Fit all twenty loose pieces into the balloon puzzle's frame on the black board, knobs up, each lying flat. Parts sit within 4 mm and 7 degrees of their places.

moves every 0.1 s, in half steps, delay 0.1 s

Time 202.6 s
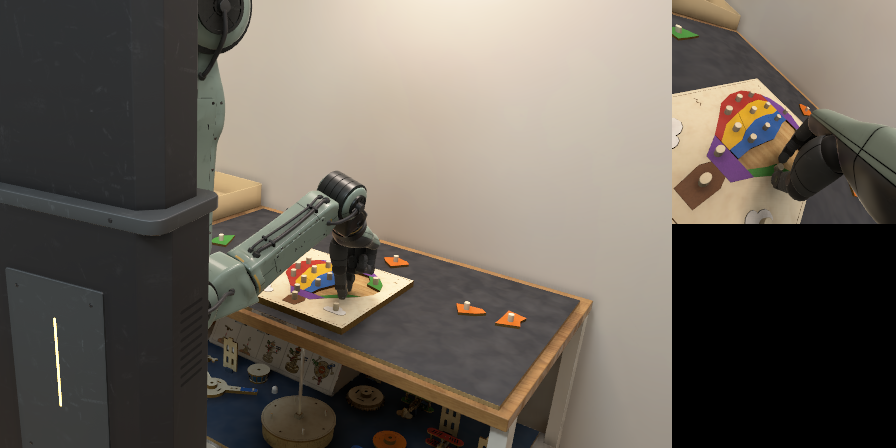C519 R516634546501600502535498594007t519538648i521574650m508553580r486550571e451605457

R500490500i500501500m500500503r501499506
R500480500m500500503
R498472501m500500503r500499503
R494468506500504500500m500500503
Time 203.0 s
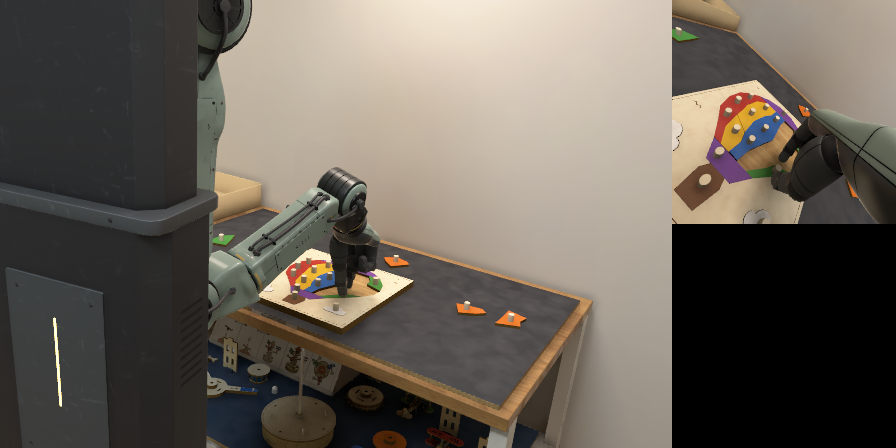C519 R516630546501600502535498594008t519537648i521576650m508552584r487549579e452605458

R484468516500510500500m500500503r500500501
R471474529501516502500
R457486542501524502500m500500503
R451492550500528500500
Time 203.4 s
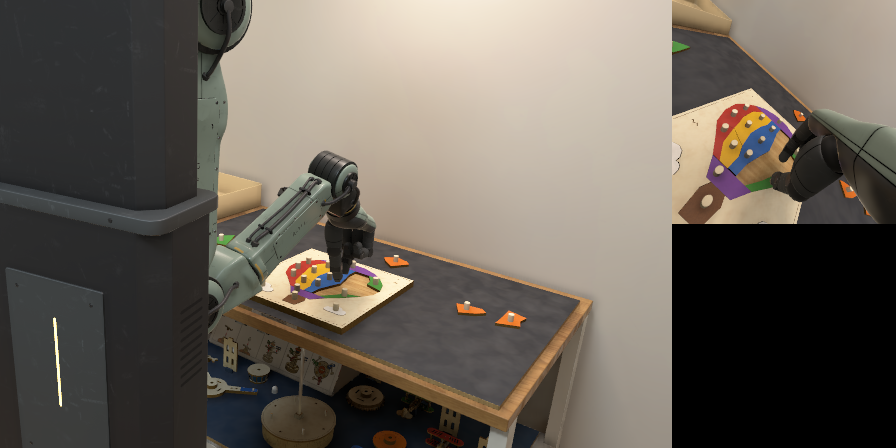C519 R511624550500600503544498590008t519537648i521576650m508552588r487548580e454605459

R447496552500530500500
R446500553499530503500
R446500553499530503500
R445500556500532500500
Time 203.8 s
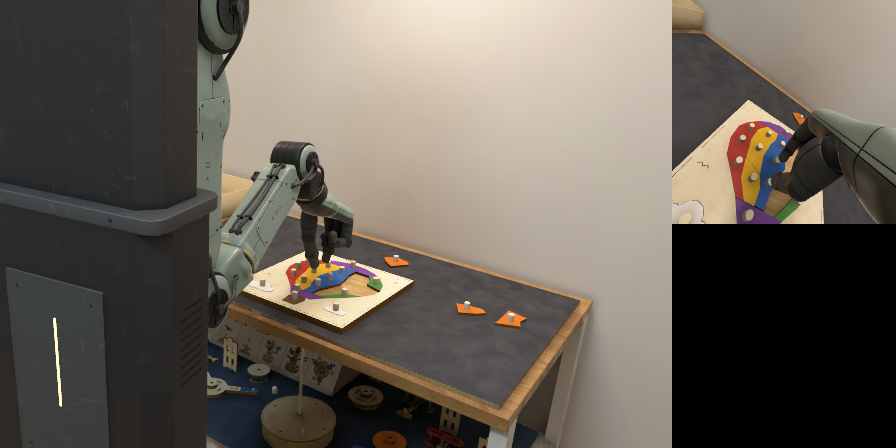C519 R499624562500600502564498577008t519537648i521576650m508552589r487548580e457605463

R438500560500534500500
R436500564501536502500
R429500573499540503500
R418500581499546503500
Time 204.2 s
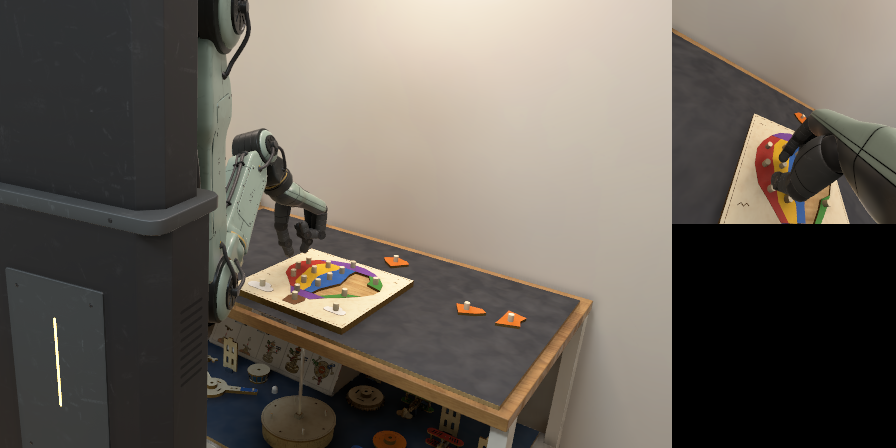C519 R485624575501600502583498556008t519537648i521576650m508552590r487548580e457604479

R415498584499548503500
R420498580498546501500
R426498575500542500500
R434500565501536502500
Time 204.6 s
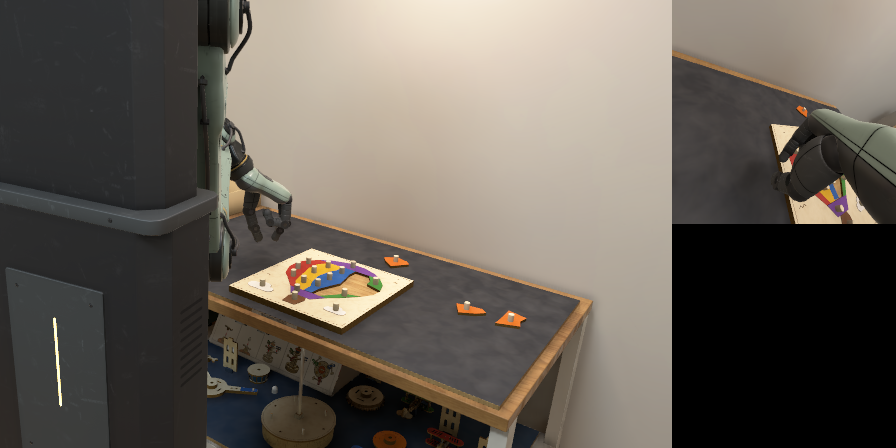C519 R467624593501600501597499524008t519537648i521576650m508552590r487548580e449596504

R438500560499534503500
R445502556499532503500
R451504550501528502500
R455506546501524502500
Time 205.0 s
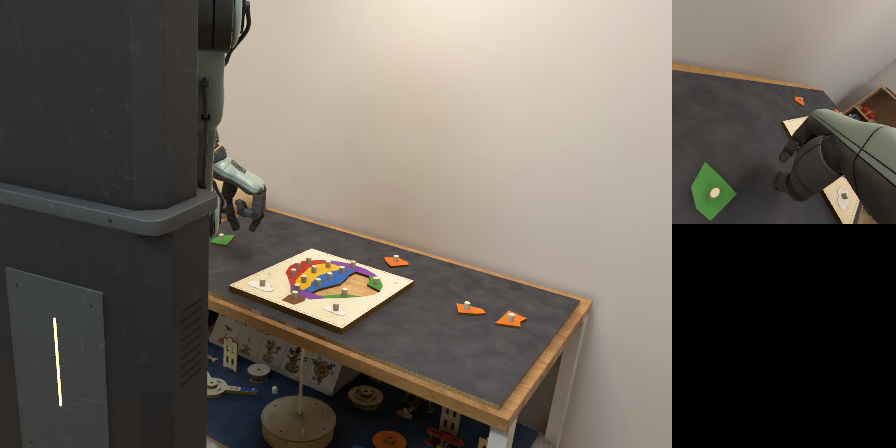C519 R453624606501600500600499498008t519537648i521576650m508552590r487548580e441584522

R458506543501524502500
R461506540500522500500
R465510535498520501500
R471512529501516502500
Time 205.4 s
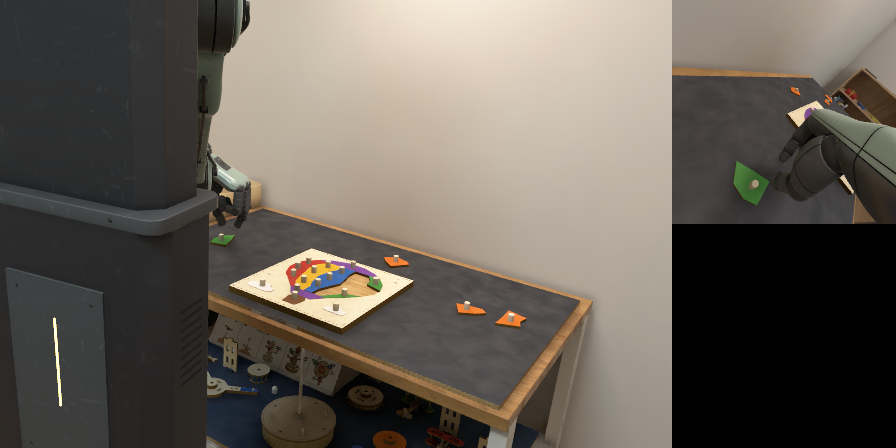C519 R444626615501600500598499480008t519537648i521576650m508552590r487548580e435571536

R482510517501510502500
R491506508
R497502502501502502500
hold
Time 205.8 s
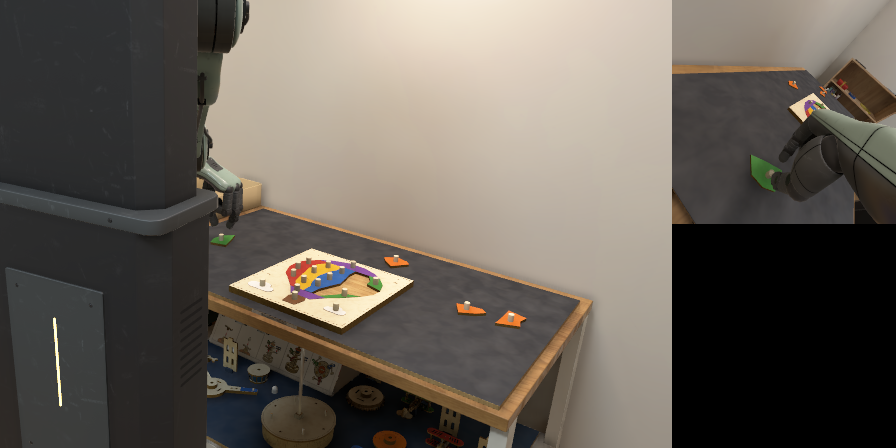C519 R440628618500600500596500473008t519537648i521576650m508552590r487548580e433565540

hold
hold
hold
R500510500
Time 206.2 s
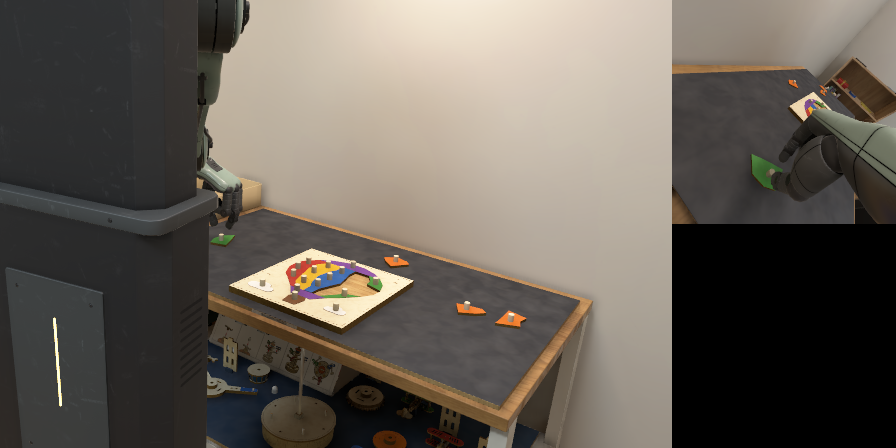C519 R440628618500600500596500473008t519537648i521576650m508552590r487548580e433565540

R500520500
R500526500
R500526500
R500522500
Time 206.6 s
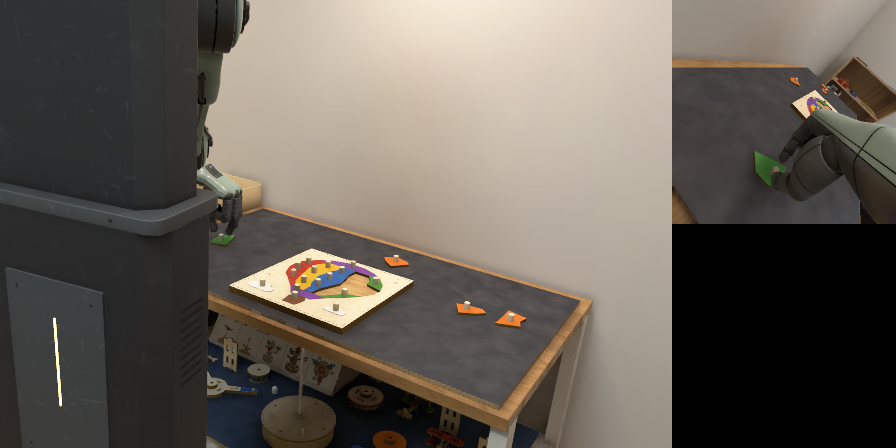C519 R440634618500600500596500473008t519537648i521576650m508552590r487548580e433564541

R500514500
R500508500
hold
hold
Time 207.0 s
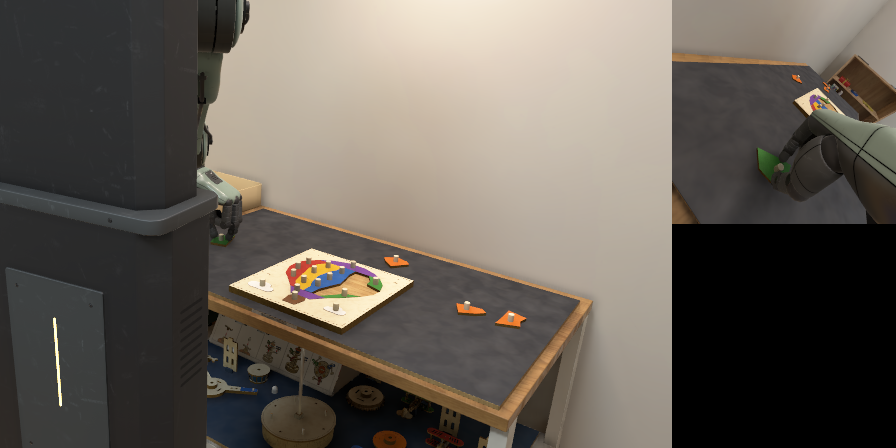C519 R440636618500600500596500473008t519537648i521576650m508552590r487548580e433564541

Ri500498500
Rt500503501i500495500
Ri500495500
Rt500504500i500495500
Rt500502499
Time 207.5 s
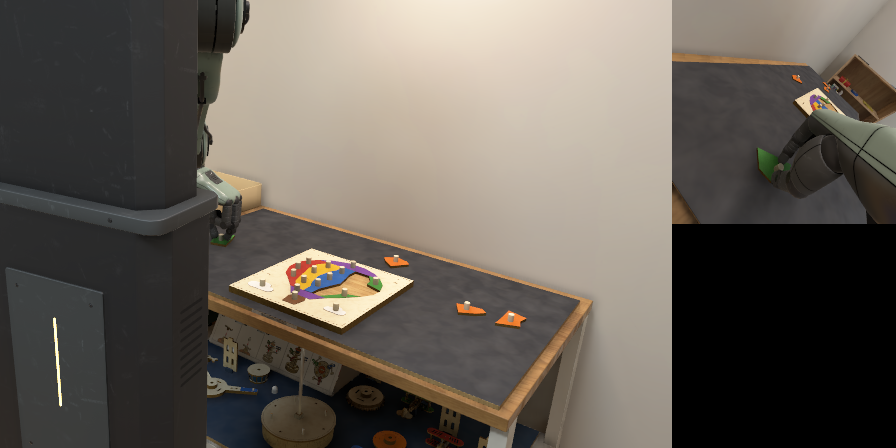C519 R440636618500600500596500473003t519540649i521571650m508552590r487548580e433564541

Rt500506498i501494498m500500498r500500498
Rt500501500i500499500m499500500r499500500
Rt500503500i500496499m500500499r500500499
R500498500t501505499i501494499m500500497r500500497
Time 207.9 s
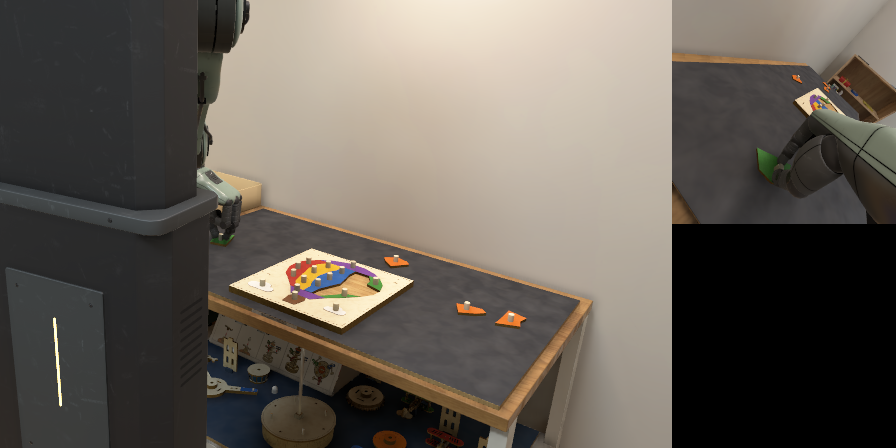C519 R440636618500600500596500473001t519541649i521570650m508552589r486548579e433564541

R500492500i501493498
R500484500t501507498i501493498m500500496r500500496
R500474500m500500496r500500497
R500468500m500500496r500500497
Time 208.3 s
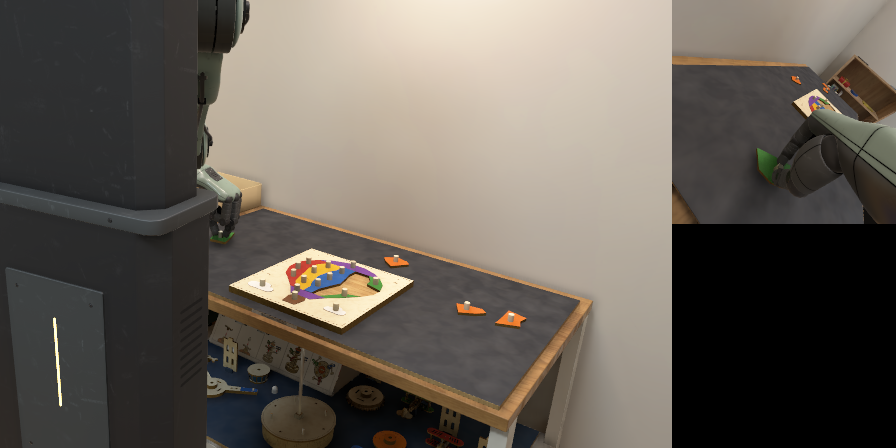C519 R440632618500600500596500473000t520542648i522568650m508552584r487548575e433565540

R500472500m500500496r500501497
R502482499
Rm500500497r500501497
R500498500
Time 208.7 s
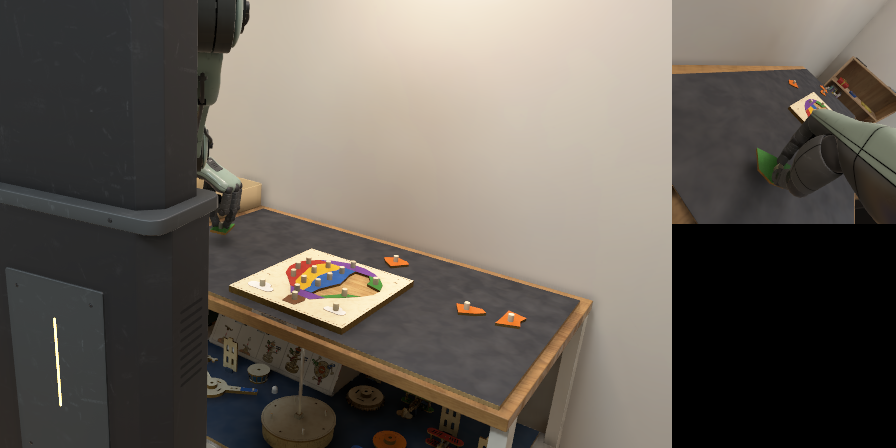C519 R440628618500600500596500473000t520542648i522568650m508552580r487549571e434565540

Rm500501498r500501498
hold
hold
R503496498500496500500
R509494492500492500500
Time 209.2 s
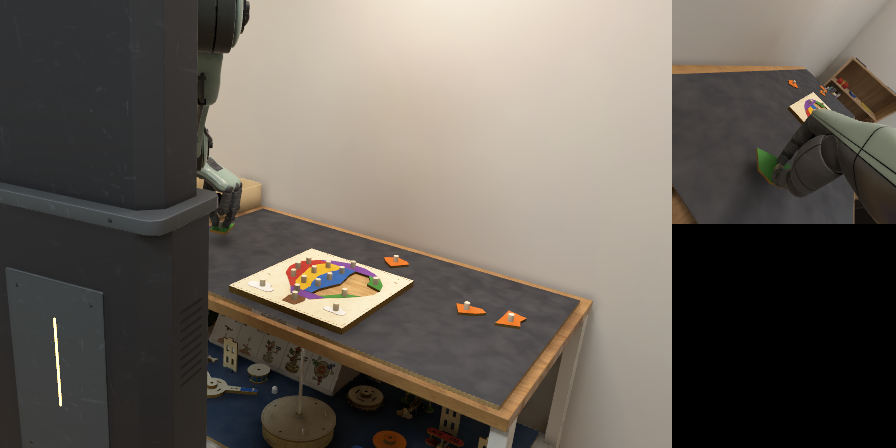C519 R440628618500600500596500473000t520542648i522568650m508553578r487550569e434566539

R520492486500484500500
R528488481500476500500
R536488474500470500500
R542490468500466500500
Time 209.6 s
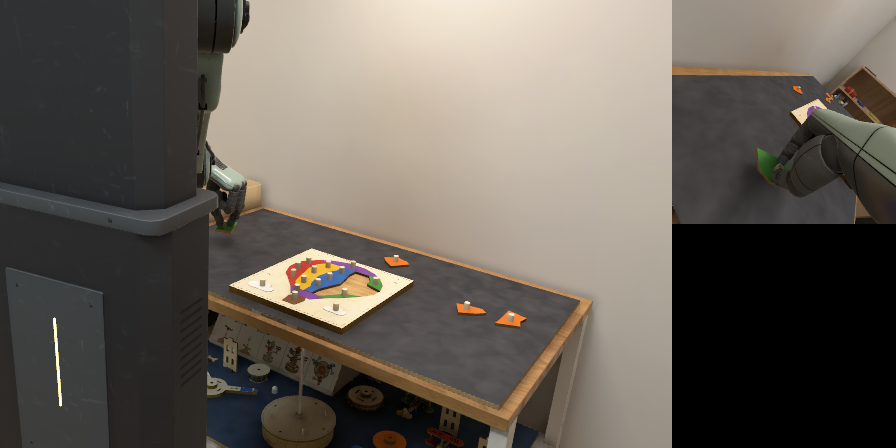C519 R445626615500600500599500487000t520542648i522568650m508553578r487550569e438577530

R542492465500464500500
R546494463500460500500
R554498461501454497500
R558500456501450497500
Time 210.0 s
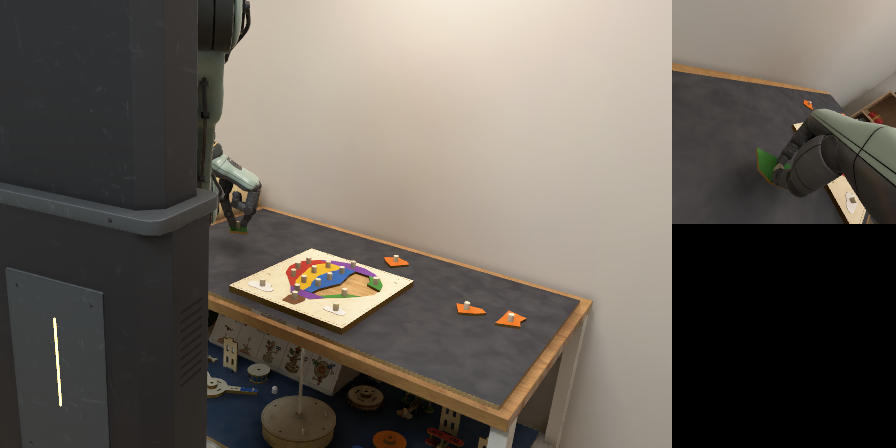C519 R455624607499600500599501517000t520542648i522568650m508553578r487550569e445590514

R564500450500444500500
R567500448500442500500
R569500447502440499500
R567500448502440499500
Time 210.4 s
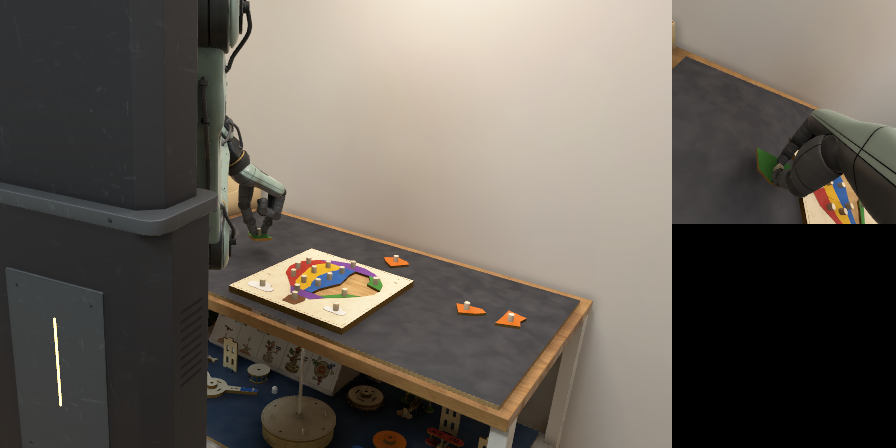C519 R469624597500600500582500557000t520542648i522568650m508553578r487550569e455600494

R565500449500442500500
R564502450500446500500
R561502454500448500500
R559500455500448500500
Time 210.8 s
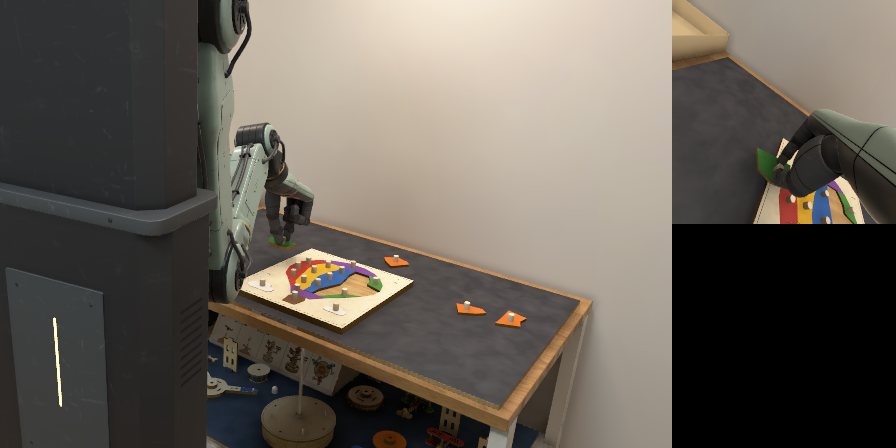C519 R484624586500600500550500587000t520542648i522568650m508553578r487550569e460603480

R559500455502448499500
R560500452500448500500
R561500454499448498500
R561500454499446498500
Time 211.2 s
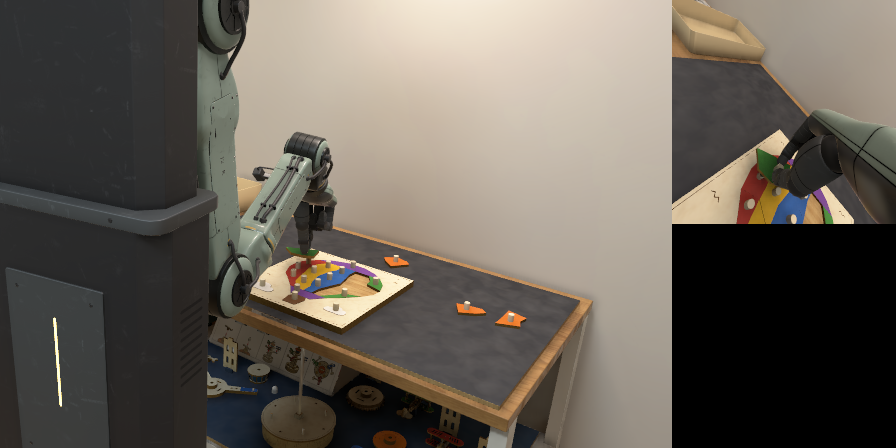C519 R497624576500600500512500599000t520542648i522568650m508553578r487550569e464604476

R563502453498444501500
R566502451498442501500
R568500450498442501500
R565502449497444499500
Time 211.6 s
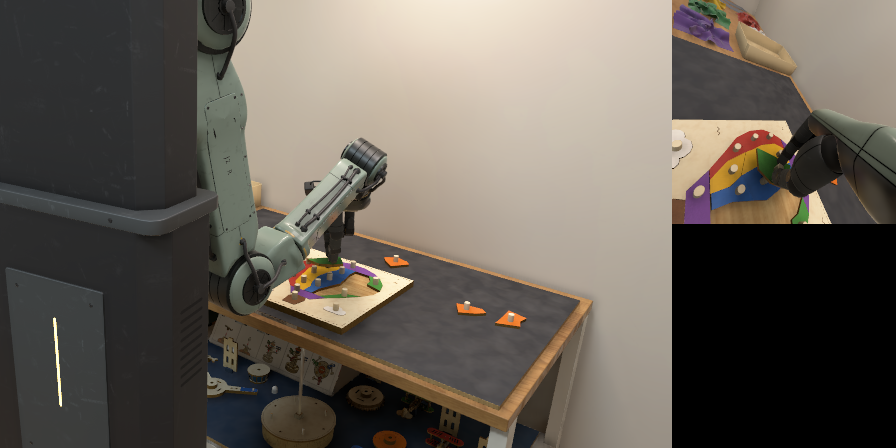C519 R512624565500600501469499595000t520542648i522568650m508553578r487550569e474602481

R559504455497448499500
R547508465497458499500
R534510475497470499500
R518514487497482499500
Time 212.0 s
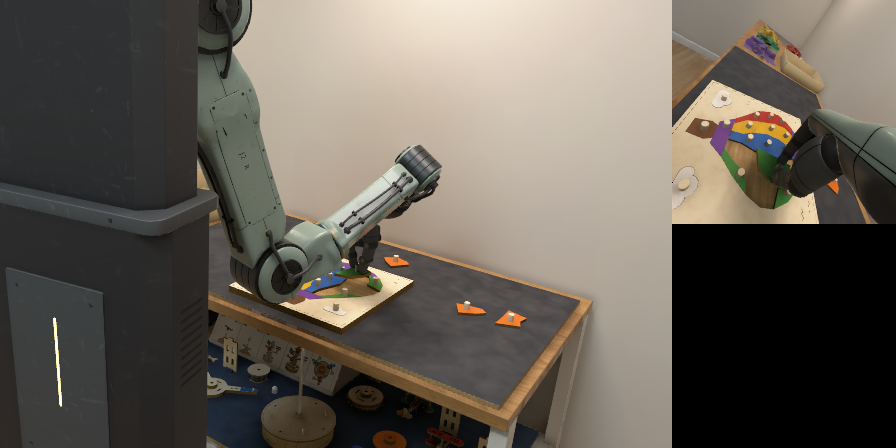C519 R523625557500600502438499578000t520542648i522568650m508553578r487550569e485598485

R506516494
R502516499499498503500
R500516500502500503500
R500516500
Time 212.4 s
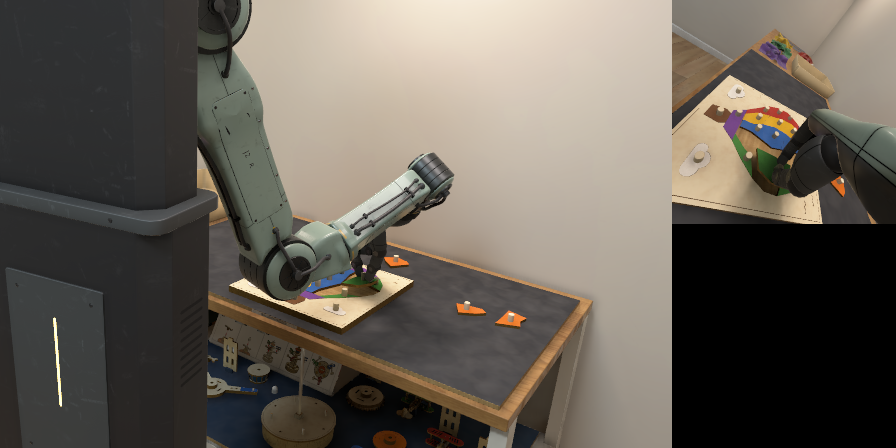C519 R525629555499600501433498575000t520542648i522568650m508553578r487550569e485598485

R499518498
R500516500
R502512499500500500500
R509508495
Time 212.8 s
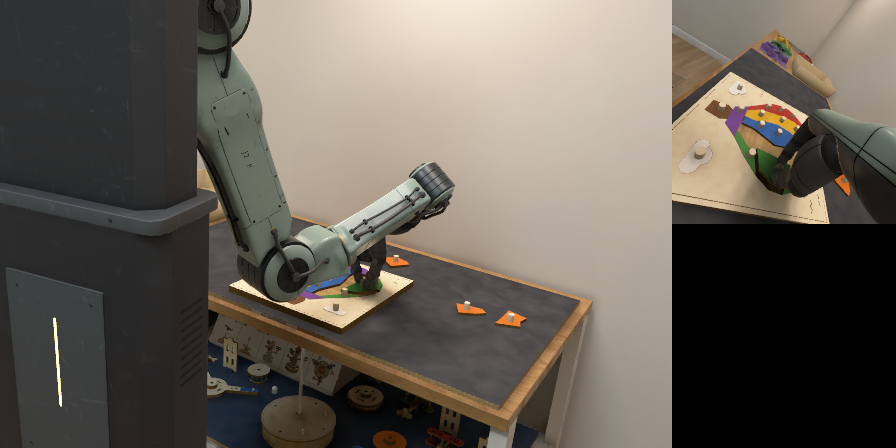C519 R525632555499600502434498575000t520542648i522568650m508553578r487550569e485598484

R513504490
R509502492
R502502499
hold
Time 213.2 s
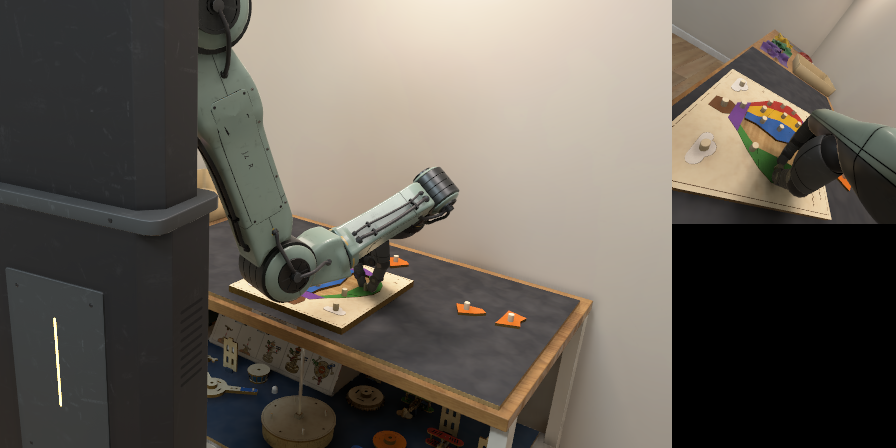C519 R527633554498600502434497575000t520542648i522569650m508553578r487550569e485598484

hold
hold
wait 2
Rt501504499i501495499
Rt500501500i500499500
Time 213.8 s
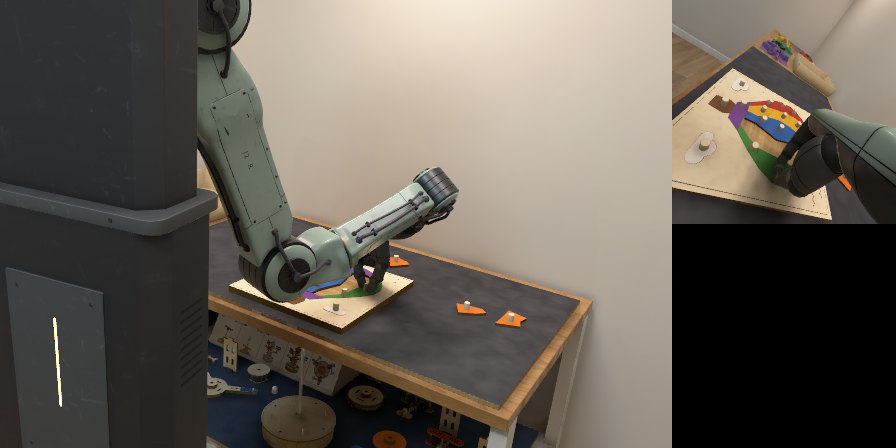C519 R527633554498600502434498575002t519541649i521570651m508553578r487550569e485598484

Rt500499500i500501500
hold
Rt500499500i500501500
Rt500499500i500501500
Rt500496500i499504500
Rt500495500i499506499m500500502r500499503
Rt500496500m500501505r500499506
Rt500499500i500503500m500499508r500499507
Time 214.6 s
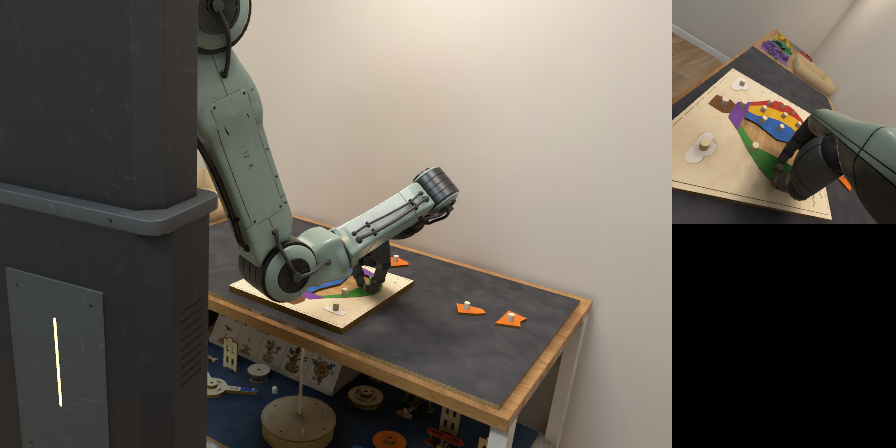C519 R527633554498600502434498575009t519536649i521575650m508554580r487549572e485598484

Rr500499506
R500492500m500500503r500499504
R500484500m500500503r500499503
R501474502
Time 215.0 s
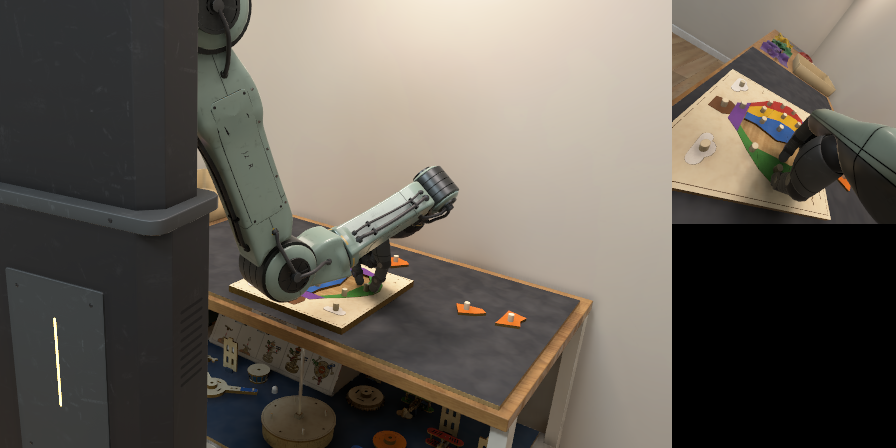C519 R527632554499600502434498575009t519536649i521576650m508553586r487548579e486598484

R504468502r500500501
R517466506500498500500m500500502
R537472511500496500500
R566484517498494501500
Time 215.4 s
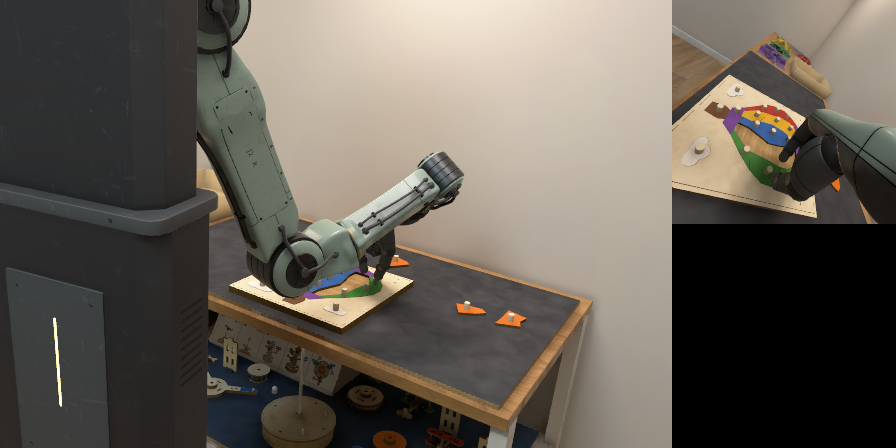C519 R531625556499600502432498574009t519536649i521576650m508553589r487548580e491596487

R590494514498492501500
R607498504499492498500
R611500492501490497500
R607502476501490497500
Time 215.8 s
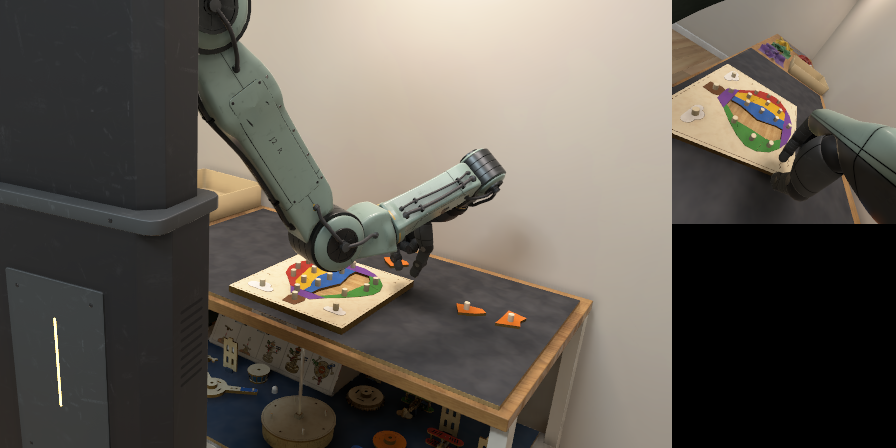C519 R553624557498600501427498569009t519536649i521576650m508553590r487548580e508585495

R602506465498492497500
R593510461498494497500
R577514461500494496500
R557514466
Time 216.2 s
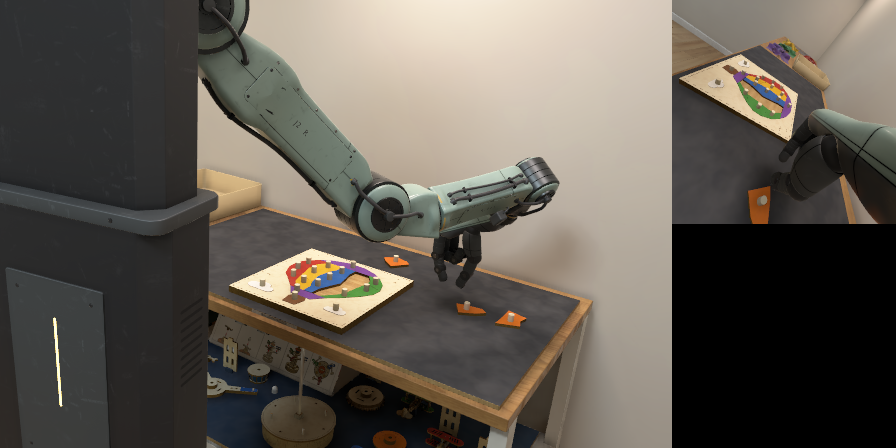C519 R574627549499600501424499565009t519536649i521576650m508553590r487548580e524572495

R532510479499498498500
R512506493499498498500
R503504498
hold
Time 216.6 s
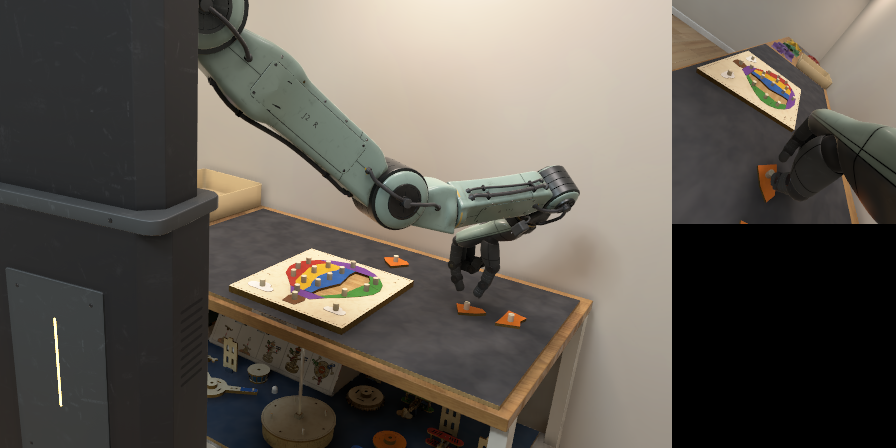C519 R578628546499600500423499564009t519536649i521576650m508553590r487548580e527569495

hold
hold
hold
R500510500
R500520500
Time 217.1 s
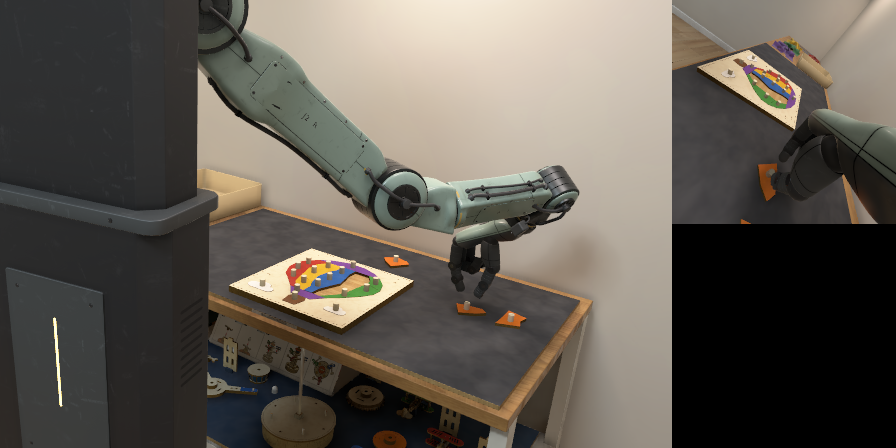C519 R578629546500600500423500564009t519536649i521576650m508553590r487548580e527569495

R500526500
R500526500
R500522500
R500516500
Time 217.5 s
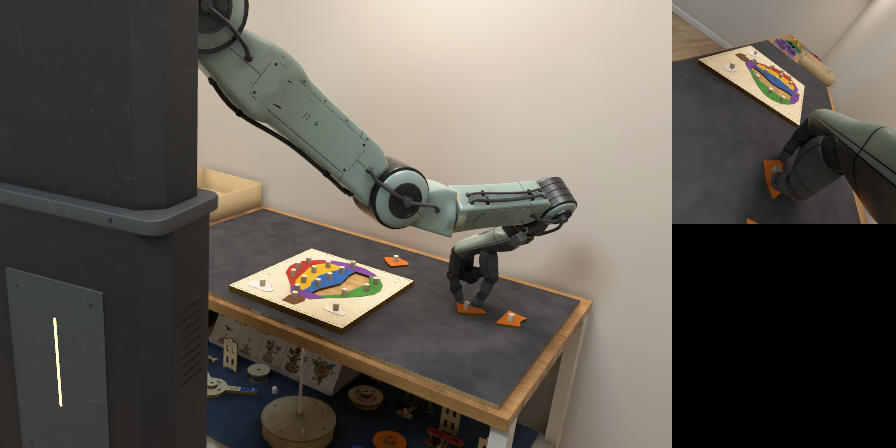C519 R578635546500600500423500564009t519536649i521576650m508553590r487548580e528568495

hold
hold
Rt500501500i500498500
Rt500505500i500494500
R500502500
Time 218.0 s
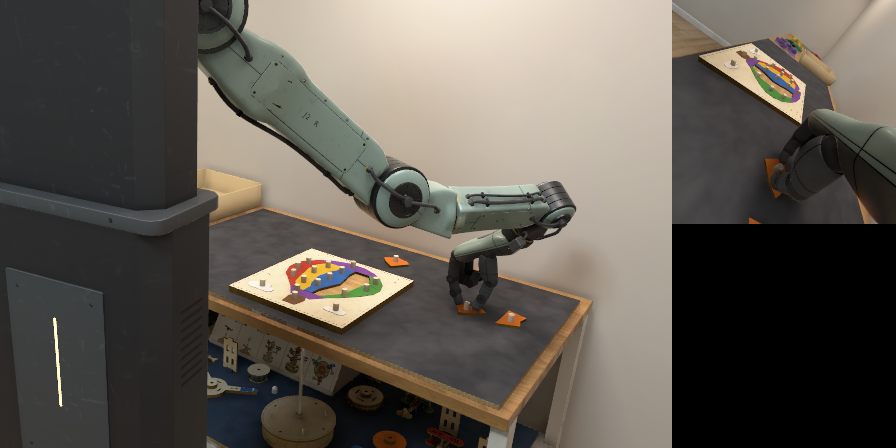C519 R578636546500600500423500564008t519537649i521575650m508553590r487548580e528568495

Rt500504500i500495500
Ri500497499
Rt500505499i501493498m500500497r500500498
R500498500t500506498i501493498m500499496r500500496
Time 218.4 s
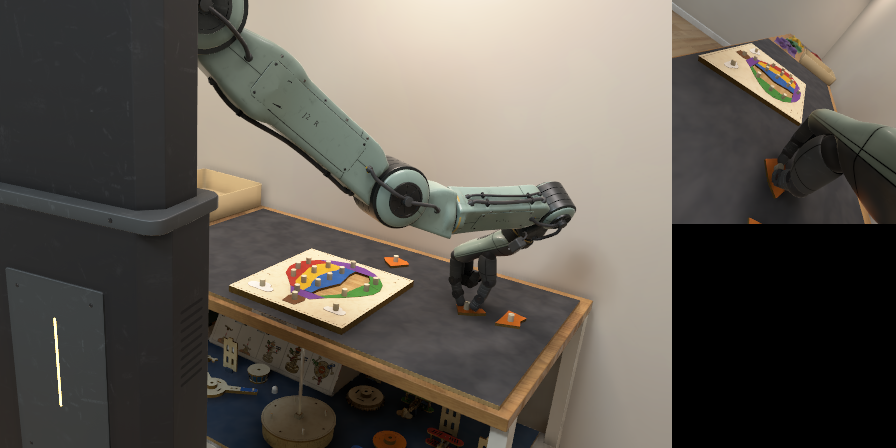C519 R578636546500600500423500564001t519541649i521570650m508553590r487548580e528568495

R500492500t501506498
R498484501t501506498m500500496r500500496
R498474501m500500496r500500497
R500466500m500500496r500500497
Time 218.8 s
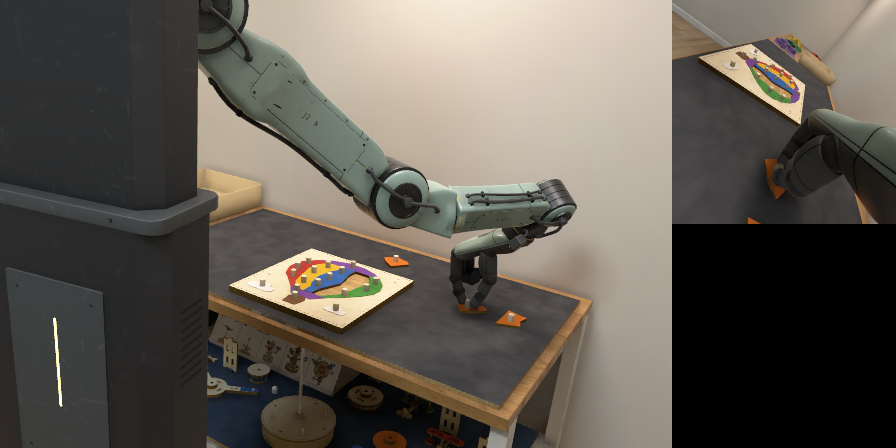C519 R578633546500600500423500564000t519542648i522569650m508552585r487548575e527569495

R500472500i501494498m500500496r500501497
R500482500
Rm500501497r500501498
Rr500501498
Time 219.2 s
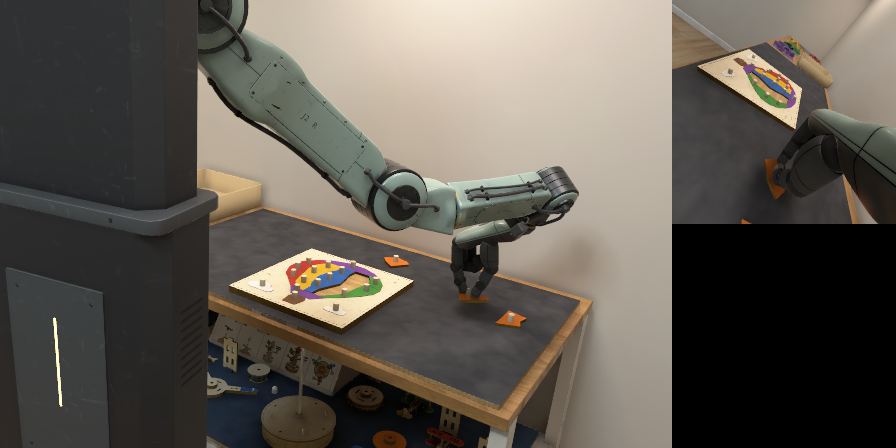C519 R578628546500600500423500564000t519542648i522568650m508552580r487549571e527569495

hold
hold
R497496499500504500500
R493492500500508500500
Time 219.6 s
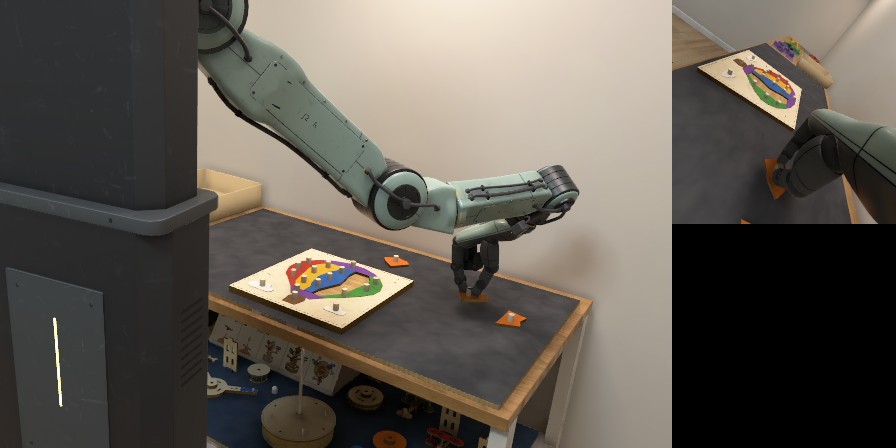C519 R578628546500600500424500565000t519542648i522568650m508553579r487550570e527569495

R479488501500520500500
R469486502500532500500
R460488503500538500500
R455490503500542500500
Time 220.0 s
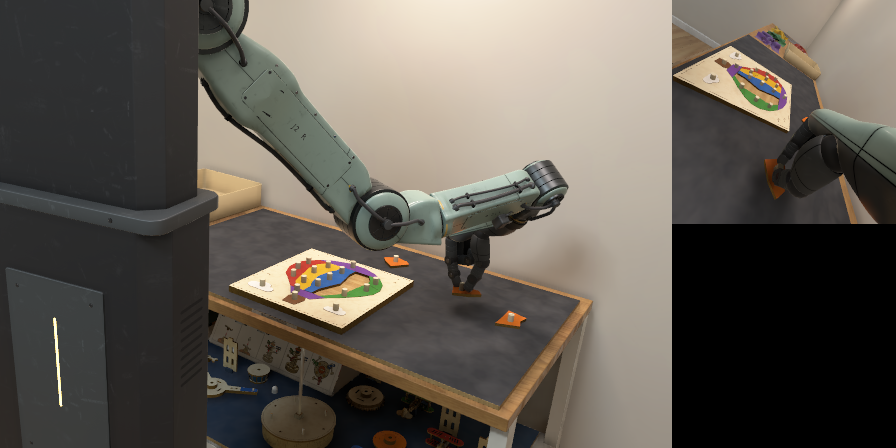C519 R572625546500600500439500579000t519542648i522568650m508553579r487550570e517580490

R451492504501546502500
R449496505501552502500
R445500505500554500500
R439500504500558500500
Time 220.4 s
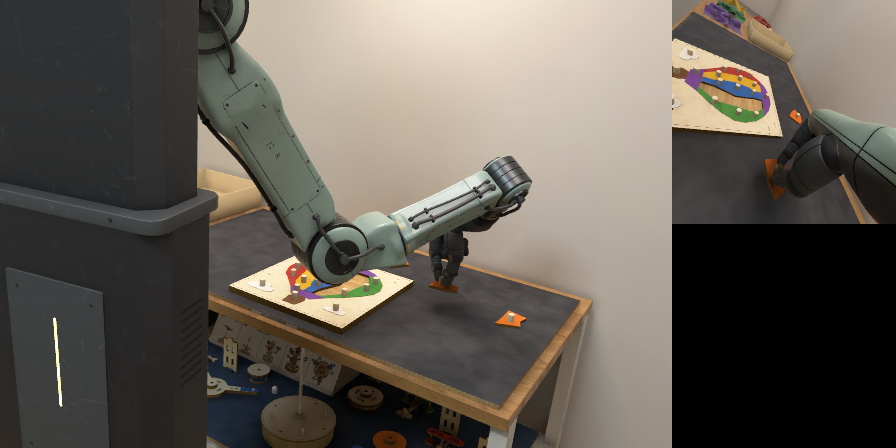C519 R561624547500600500473500596000t519542648i522568650m508553579r487550570e500593484

R438500505501562502500
R438500505500564500500
R438502505500562500500
R436502506500562500500
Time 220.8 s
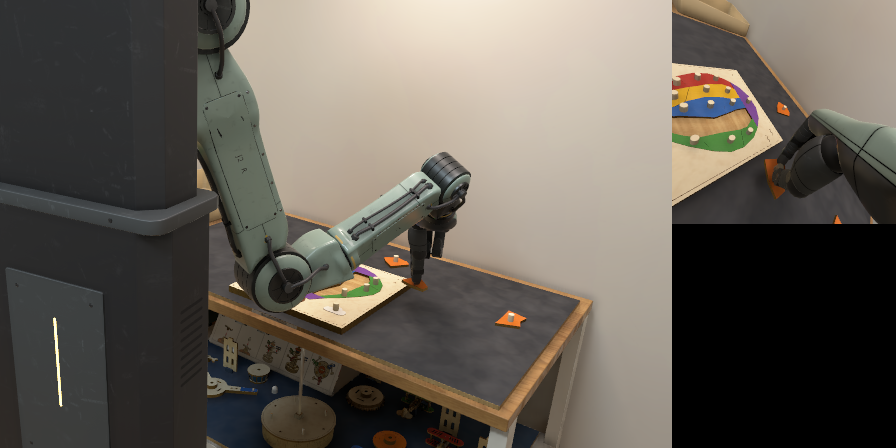C519 R547624548500600500521500598000t519542648i522568650m508553579r487550570e479601476

R438500505500562500500
R439500504502560499500
R442500504500558500500
R442500504500556500500
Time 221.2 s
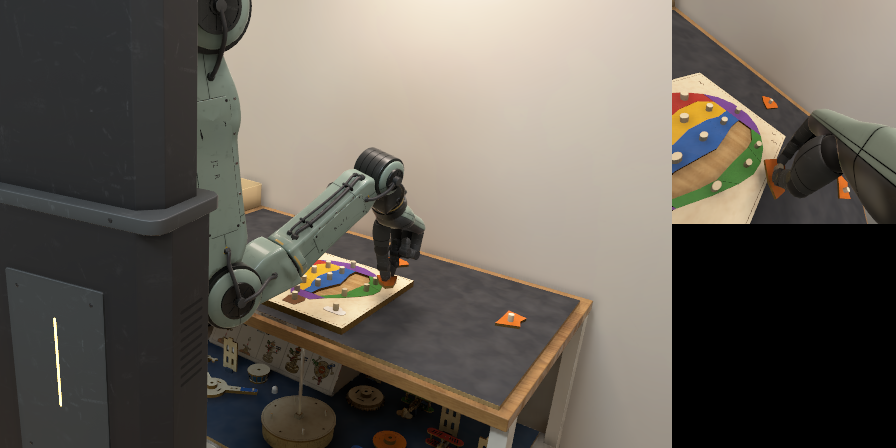C519 R534624549500600500563500578000t519542648i522568650m508553579r487550570e463604469

R445502505500554500500
R445502505500556500500
R445502505500556500500
R445504505498556501500
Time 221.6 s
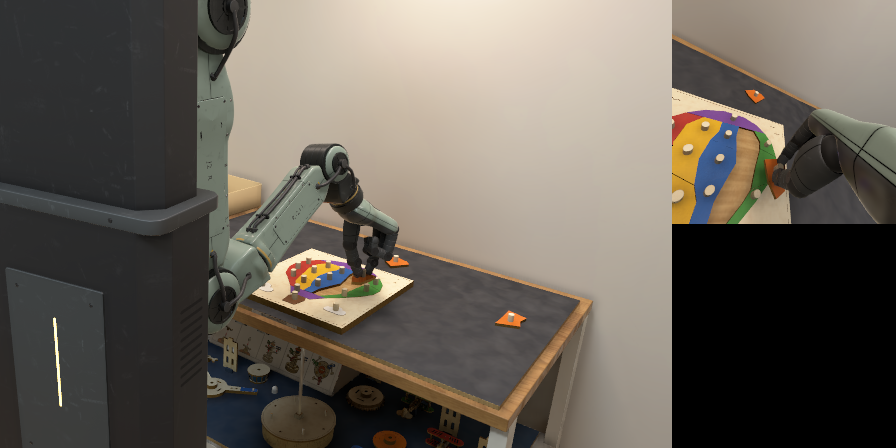C519 R521624549501600501590499544000t519542648i522568650m508553579r487550570e458605464

R445508505499558503500
R448510506499552503500
R458512504498540501500
R473512502498528501500
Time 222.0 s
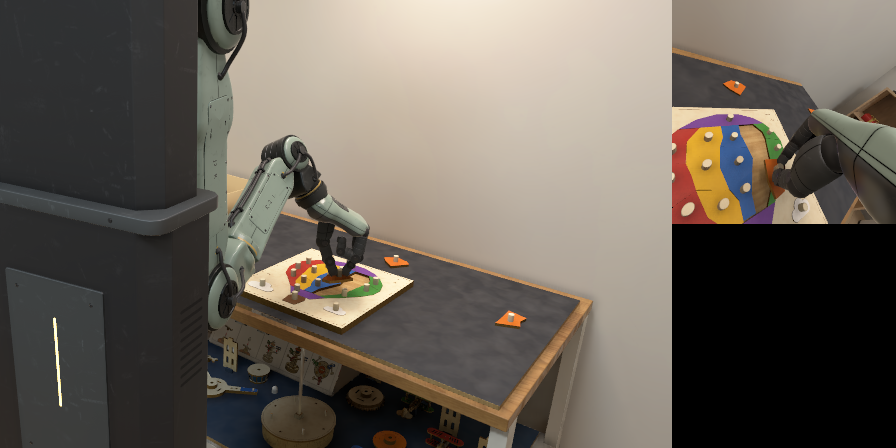C519 R511625550501600501599499511000t519542648i522568650m508553579r487550570e458605467

R487512501499516503500
R496508500
hold
R500502500498500501500
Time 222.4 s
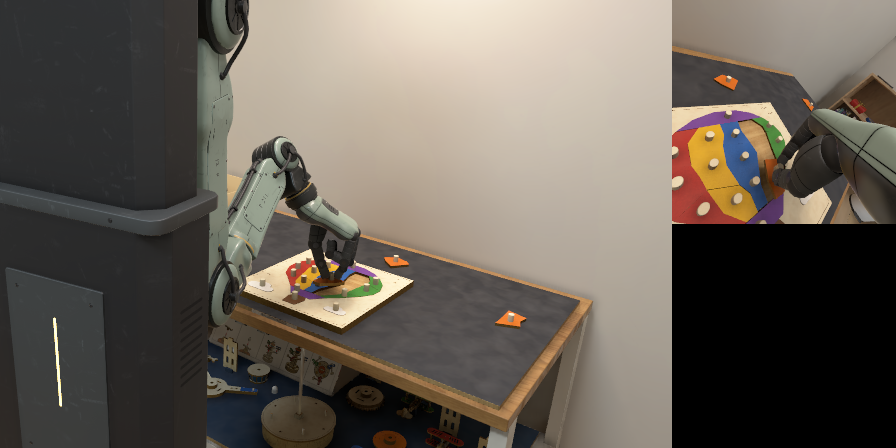C519 R508627550500600501600500500000t519542648i522568650m508553579r487550570e458605469

hold
hold
hold
R498508501500498488500
R497514502501498478500
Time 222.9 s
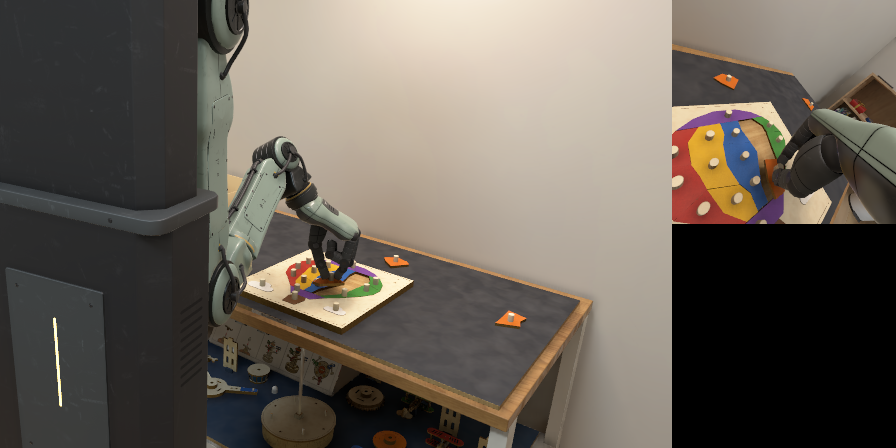C519 R509628550501600500600499500000t519542648i522568650m508553579r487550570e458605468

R494514501501500478500
R494510501501500483500
R496510500t502506499i501495499m500500499r500501499
R497510499
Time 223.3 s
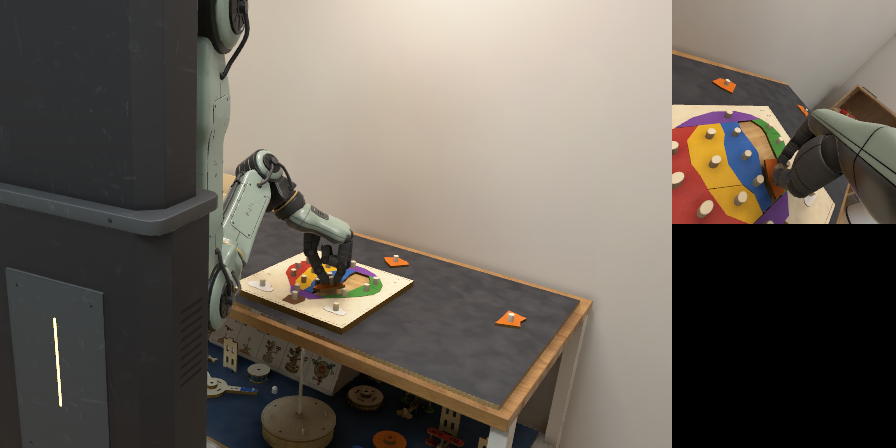C519 R508630550516599501599484501000t519542648i522568650m508553579r487550570e457605464

R495506496500500500500
R491504493
R495504496501500509500
R504508500500500519500
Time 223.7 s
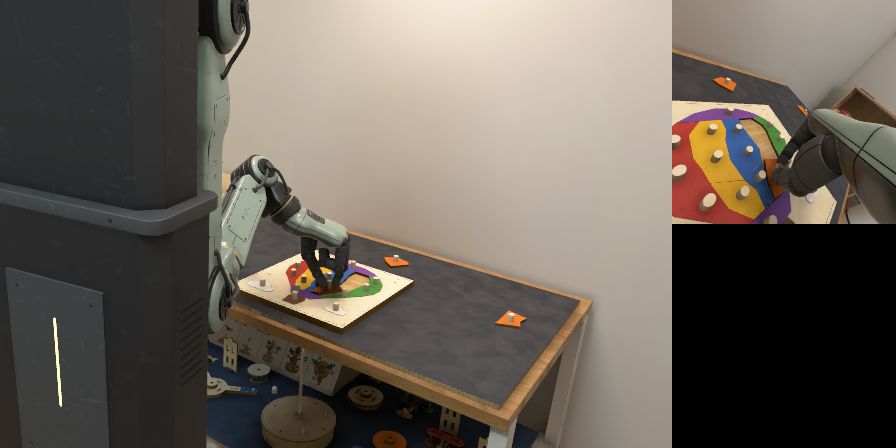C519 R507632550515599501599485501000t520542649i522569651m508553578r487551569e457605463

R507510500498500520500
R507508500499500514500
R504504500500500507500
R503502501
